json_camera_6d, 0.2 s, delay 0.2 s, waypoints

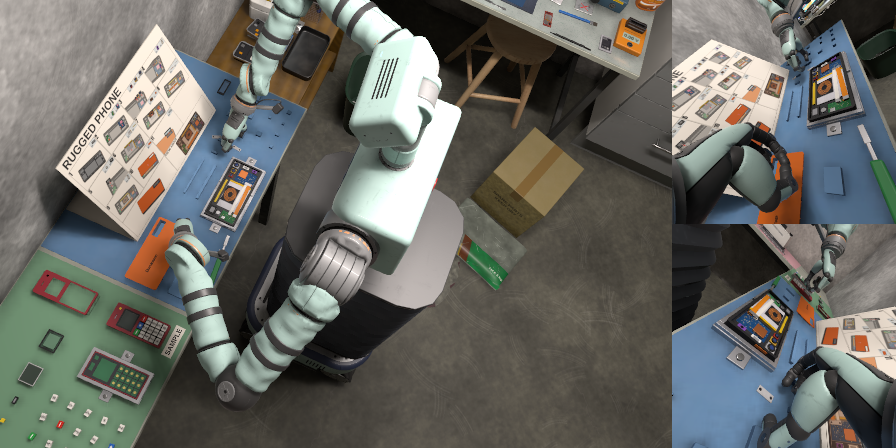R -271 -210 1648, -17 37 91, -55 74 -40, 25, tips 13 8 94, 15 54 92, 5 37 63. L -355 40 1484, -18 36 92, 29 91 -30, 0, tips 15 -34 88, 17 -44 90, 6 -37 55. Base. Camera 2297, 17 -36 -92
{"right": {"position": [-0.271, -0.210, 1.648], "rotation": [0.818, 0.571, -0.076, -0.550, 0.735, -0.396], "gripper": 0.025, "thumb": [0.013, 0.008, 0.094], "index": [0.015, 0.054, 0.092], "middle": [0.005, 0.037, 0.063]}, "left": {"position": [-0.355, 0.040, 1.484], "rotation": [0.940, -0.217, 0.264, 0.293, 0.908, -0.298], "gripper": 0.000, "thumb": [0.015, -0.034, 0.088], "index": [0.017, -0.044, 0.090], "middle": [0.006, -0.037, 0.055]}, "base": [0.000, 0.000, 0.000]}

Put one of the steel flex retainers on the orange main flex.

{"right": {"position": [-0.269, -0.211, 1.649], "rotation": [0.819, 0.569, -0.075, -0.548, 0.737, -0.395], "gripper": 0.015, "thumb": [0.014, 0.018, 0.091], "index": [0.015, 0.052, 0.092], "middle": [0.005, 0.037, 0.063]}, "left": {"position": [-0.354, 0.039, 1.484], "rotation": [0.940, -0.217, 0.264, 0.293, 0.908, -0.298], "gripper": 0.000, "thumb": [0.019, -0.055, 0.071], "index": [0.022, -0.025, 0.072], "middle": [0.006, -0.037, 0.054]}, "base": [0.000, 0.000, 0.001]}
